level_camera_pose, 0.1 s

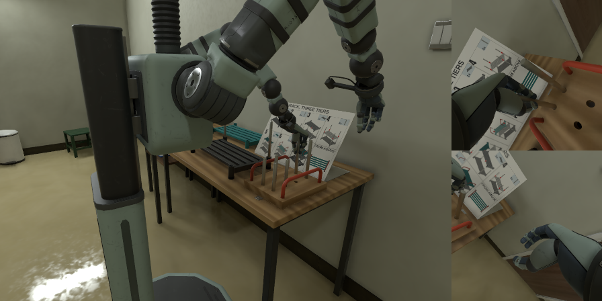R 398 171 697, -1 100 -1, 77 1 64, 28, tips 13 19 104, 20 60 105, 5 60 105, -8 34 55. L 288 321 922, 0 100 0, -94 0 -34, 4, tips 12 -29 105, 20 -43 106, 5 -48 105, -8 -34 54. Base. Camera 1147, 0 33 94, 100 -1 0
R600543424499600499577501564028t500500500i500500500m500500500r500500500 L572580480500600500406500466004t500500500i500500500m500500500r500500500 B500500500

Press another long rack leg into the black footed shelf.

R599543424499600499577501564029 L572580480500600500406500466000t502489496i500501498m500504498r500500498
